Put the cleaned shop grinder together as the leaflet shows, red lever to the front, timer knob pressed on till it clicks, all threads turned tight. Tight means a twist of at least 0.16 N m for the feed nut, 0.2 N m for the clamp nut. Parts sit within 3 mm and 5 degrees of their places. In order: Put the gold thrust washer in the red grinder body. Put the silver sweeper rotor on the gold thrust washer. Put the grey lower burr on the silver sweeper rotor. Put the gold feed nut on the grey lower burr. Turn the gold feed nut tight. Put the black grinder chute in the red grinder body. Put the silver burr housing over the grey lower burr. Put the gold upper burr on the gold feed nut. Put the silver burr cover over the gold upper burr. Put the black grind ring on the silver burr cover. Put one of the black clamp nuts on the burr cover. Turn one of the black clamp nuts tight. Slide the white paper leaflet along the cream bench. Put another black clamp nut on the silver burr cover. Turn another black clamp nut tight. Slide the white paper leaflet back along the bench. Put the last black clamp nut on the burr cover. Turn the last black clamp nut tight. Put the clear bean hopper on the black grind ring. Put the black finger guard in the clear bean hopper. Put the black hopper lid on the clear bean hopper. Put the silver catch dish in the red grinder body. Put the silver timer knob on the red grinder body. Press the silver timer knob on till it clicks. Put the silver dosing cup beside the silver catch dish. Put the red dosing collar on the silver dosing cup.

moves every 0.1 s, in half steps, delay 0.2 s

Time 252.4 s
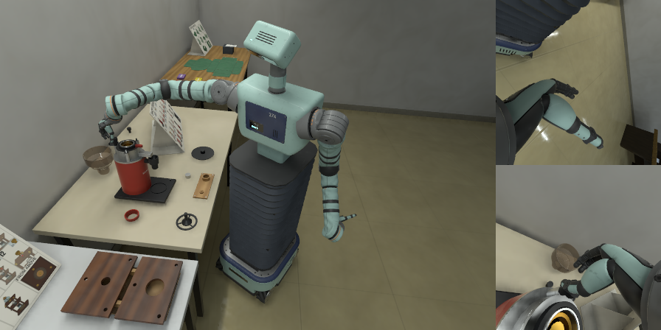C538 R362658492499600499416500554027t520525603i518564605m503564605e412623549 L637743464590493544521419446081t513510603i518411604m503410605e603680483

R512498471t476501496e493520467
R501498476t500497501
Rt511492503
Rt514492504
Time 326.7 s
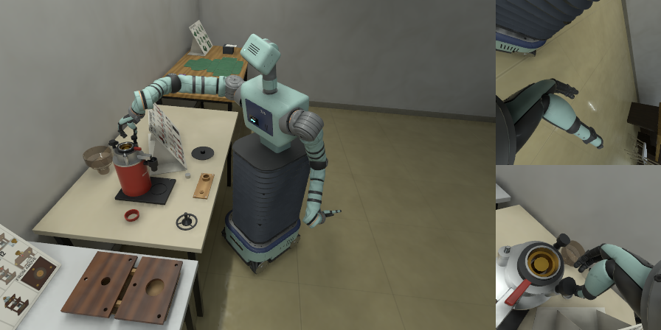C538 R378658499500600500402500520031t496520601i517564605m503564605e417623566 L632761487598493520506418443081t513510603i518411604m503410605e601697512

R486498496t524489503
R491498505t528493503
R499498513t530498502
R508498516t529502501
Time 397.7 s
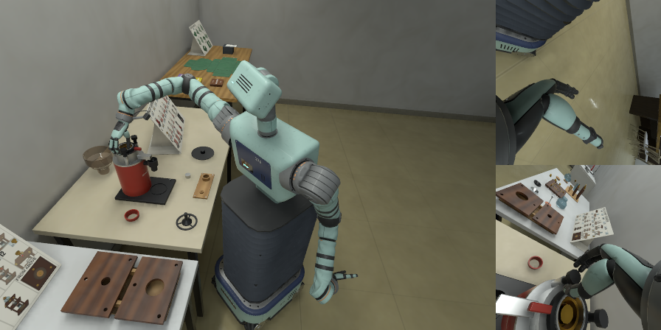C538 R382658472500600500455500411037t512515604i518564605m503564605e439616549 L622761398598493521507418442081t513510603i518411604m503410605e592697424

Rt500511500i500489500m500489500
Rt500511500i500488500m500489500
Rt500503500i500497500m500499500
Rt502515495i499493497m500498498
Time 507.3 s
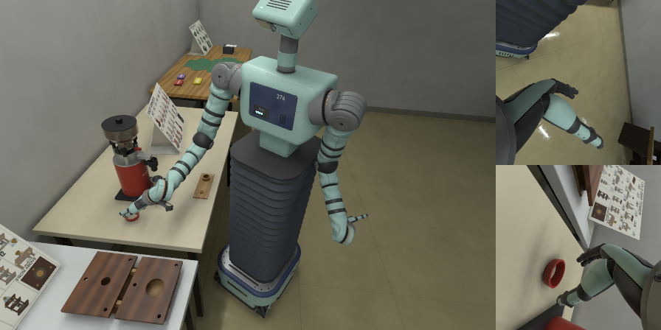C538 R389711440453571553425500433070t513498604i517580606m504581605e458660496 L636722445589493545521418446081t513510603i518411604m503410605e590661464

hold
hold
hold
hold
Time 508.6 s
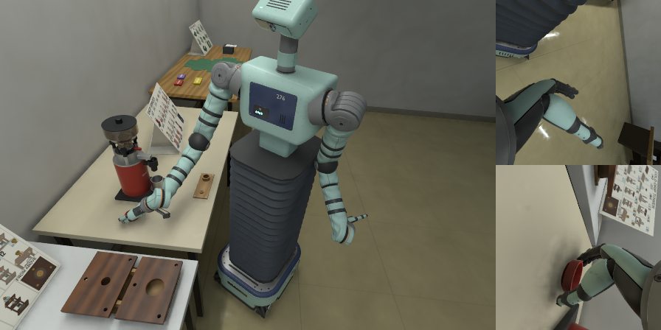C538 R386722441453571553425500434070t513498604i517580606m504580605e456658492 L636722445589493545521418446081t513510603i518411604m503410605e590661464

hold
Rt500505500i500496500m500495500
Rt500505500i500496500m500495500
Rt500505500i500496500m500495500
Rt500505500i500496500m500495500
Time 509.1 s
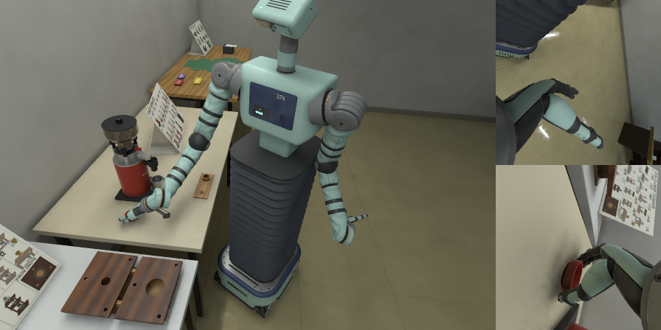C538 R386722441453571553425500434059t513503605i517576606m504575605e456658492 L636722445589493545521418446081t513510603i518411604m503410605e590661464

Rt500501500i500496500m500498500
Ri501500500m499500500
Rt500507500i500497500m500498500
Rt500513500i500495500m500497500
Rt500515499i500492500m500495499
hold
Rt500514499i500491500m500493499
hold
R500484500
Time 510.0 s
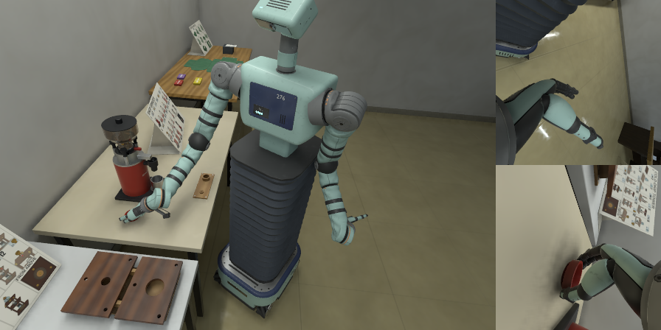C538 R386722441453571553425500434053t513507605i518573606m503572605e456658492 L636722445589493545521418446081t513510603i518411604m503410605e590661464

R502460501
R519448515500496500500
R546448535500490500500
R563450553502488501500
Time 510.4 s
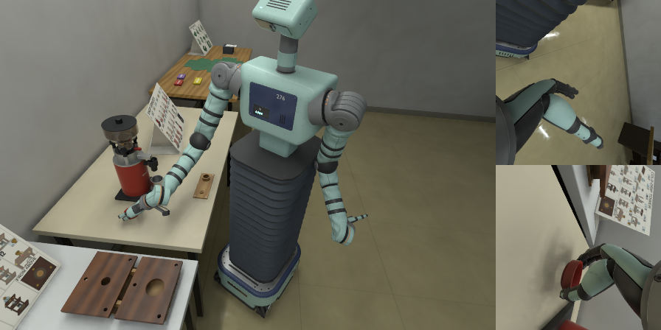C538 R388716442453571552426501433053t513507605i518572606m503572605e458660497 L636721444589493545521418446081t513510603i518411604m503410605e590661464

R569456565500488503500e547514599
R570462566500488500500e546506598
R570464566500490500500e549500591
R567466567502492501500e550494586
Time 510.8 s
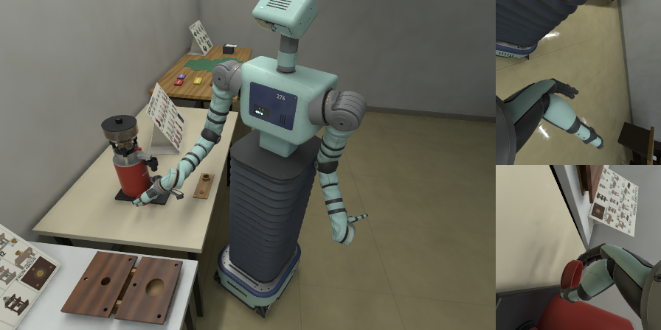C538 R403706455448571547433500426053t513507605i518572606m503572605e469663519 L636722445589493545521418446081t513510603i518411604m503410605e590661464

R570468566502492501500e551486585
R568470570502492501500e550478583
R562472573503494500500e547470584
R534482564503496500500
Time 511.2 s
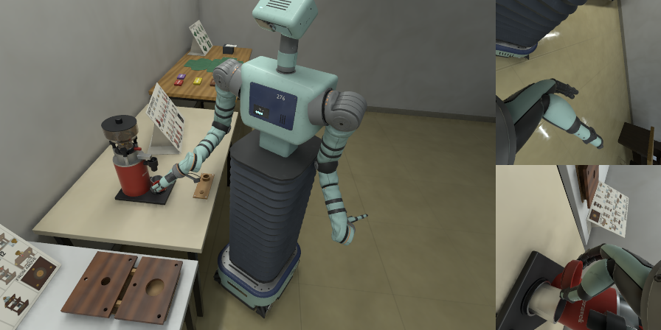C538 R418699470444571543439500421053t513507605i518572606m503572605e480660539 L636722445589493545521418446081t513510603i518411604m503410605e590661464

R487494543
R452504523500500500500
R436508511
R437508507
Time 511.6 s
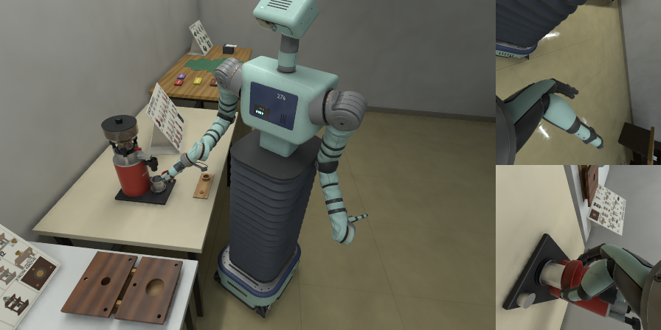C538 R417697480443571542440500420053t513507605i518572606m503572605e480655549 L636722445589494545521418446081t513510603i518411604m503410605e590661464

R445506506
R464502505
R484498501
Rt501514499i499491500
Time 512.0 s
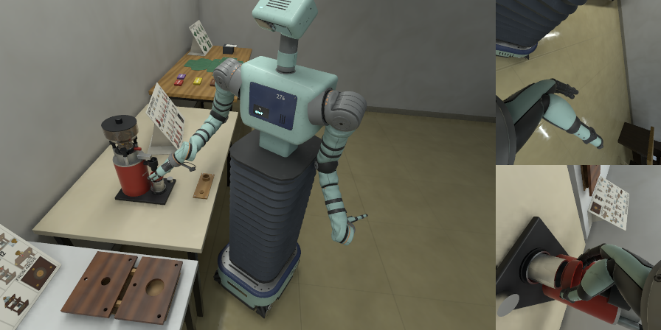C538 R405699482444571543440500420053t513507605i518572606m503572605e473654548 L636721445589493545521418446081t513510603i518411604m503410605e590661464

hold
hold
hold
hold
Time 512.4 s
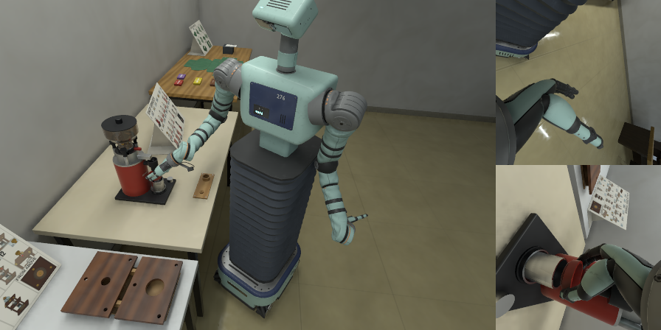C538 R405699482443571542440500420053t513507605i517572606m503572605e472654548 L636722445589493545521418446081t513510603i518411604m503410605e590661464

R501498498
R501500498
hold
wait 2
R503504500501500498500e492496504
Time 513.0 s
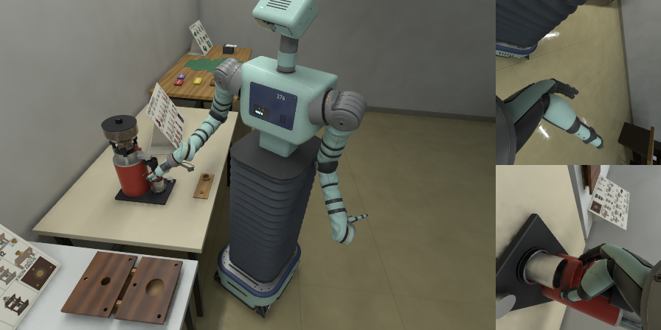C538 R405699482443571542440500420053t513507605i517572606m503572605e472654548 L636722445589493545521418446081t513510603i518411604m503410605e590661464

R504510501501500496500e492496504
R502514501
R500514500
R501508498
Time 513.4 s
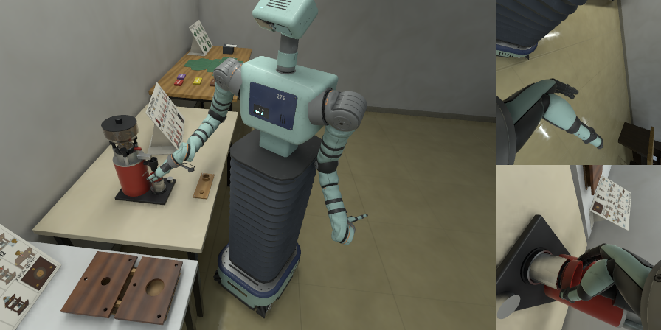C538 R405702482445572543440502420053t513507605i517572606m503572605e471654548 L636722445589493545521418446081t513510603i518411604m503410605e590661464

hold
hold
R500498500t500511500i499493500m501496500
Rt500504500i500498500m500499500
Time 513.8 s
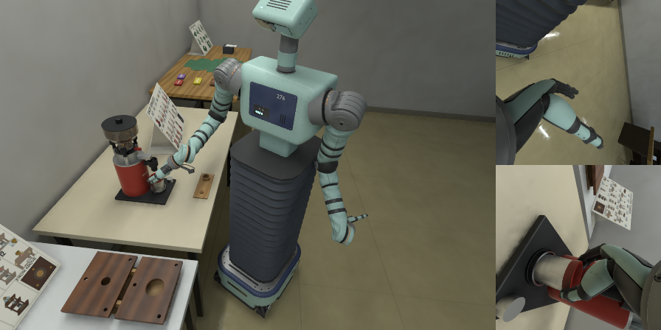C538 R405703482445572543440502420053t513507605i517572606m503572605e471654548 L636722445589493545521418446081t513510603i518411604m503410605e590661464

Rt500499500i500501500m500501500
Rt500499500m500501500
Rt500498500i500502500m500502500
Rt500498500i500502500m500503500
Rt500494500i500506500m500506500
Rt500494500i500506500m500506500
Ri500504500
hold
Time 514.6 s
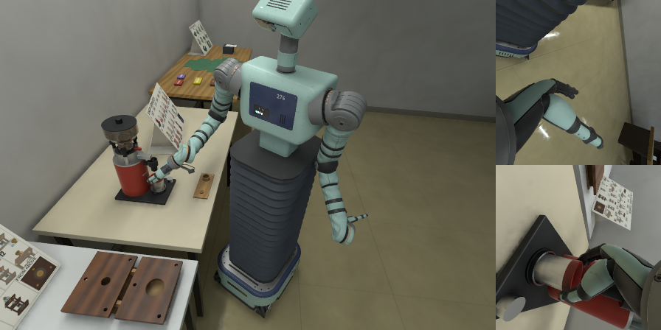C538 R405703482445572543440502420063t513502605i517578606m503577605e471654548 L636722445589493545521418446081t513510603i518411604m503410605e590661464

R501496498
R515484497
R529468495t499500500
R545452494
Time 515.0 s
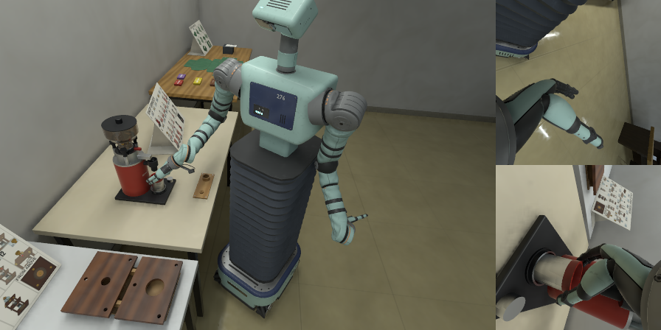C538 R407702482445572543440502420069t513498605i517580606m503580605e473654548 L636721445589493545521418446081t513510603i518411604m503410605e590661464

R556442493
R559446492
R562452492
R563458490
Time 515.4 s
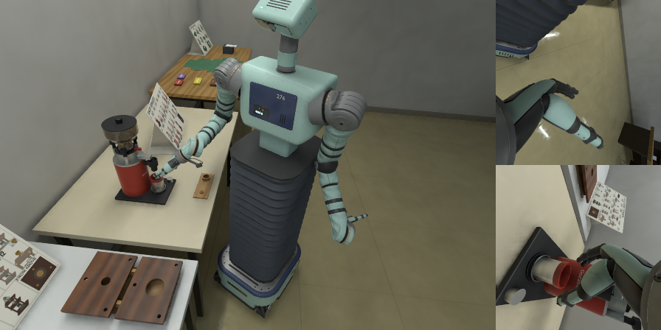C538 R418691481445572542440501420069t512498605i517580606m503580605e481655550 L636722445589494545521418446081t513510603i518411604m503410605e590661464

R559464492e538502499
R550472493
R538480494
R518488496
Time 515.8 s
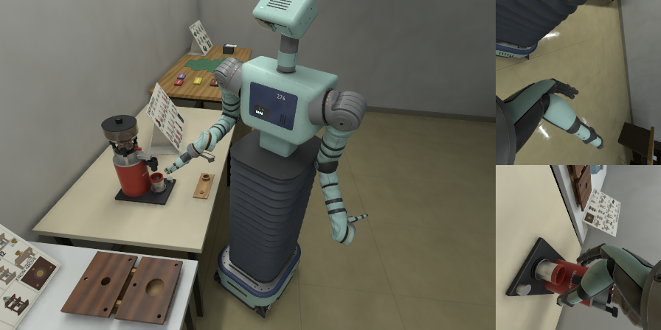C538 R431683479445572542440501420069t512498605i517580606m503580605e490655549 L636722445589494545521418446081t513510603i518411604m503410605e590661464

hold
hold
hold
R500498500
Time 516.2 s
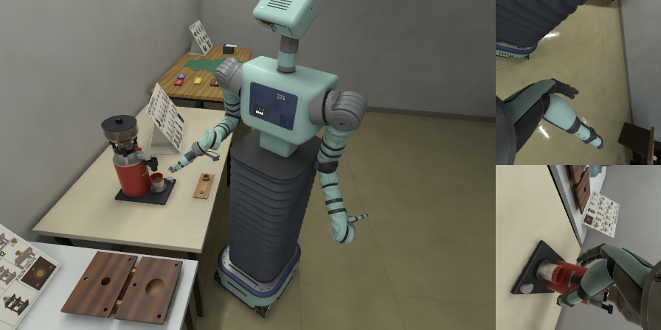C538 R434682479445572543440501420069t512498605i517580606m503580605e492655549 L636722445589494545521418446081t513510603i518411604m503410605e590661464

hold
hold
hold
hold
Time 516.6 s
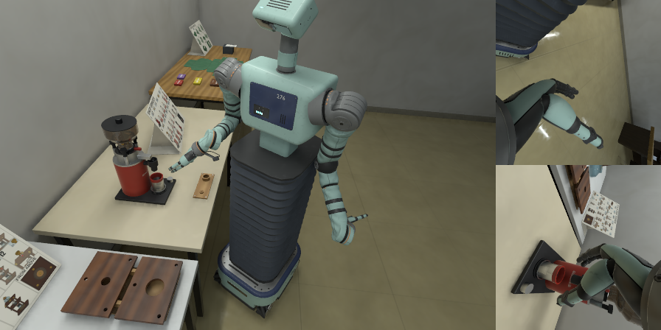C538 R434682479445572543440502420069t512498605i517580606m503580605e492655549 L636722445589494545521418446081t513510603i518411604m503410605e590661464

hold
hold
hold
hold
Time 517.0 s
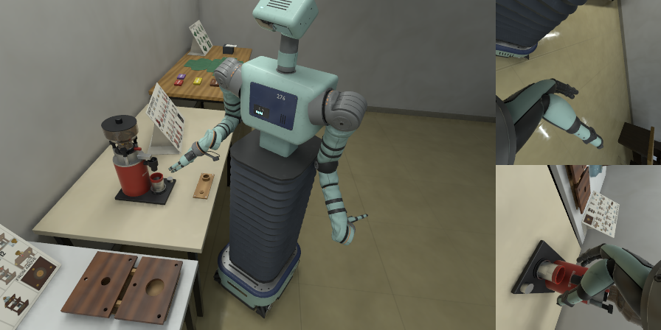C538 R434682479445572543440502420069t512498605i517580606m503580605e492655549 L636722445589494545521418446081t513510603i518411604m503410605e590661464

done
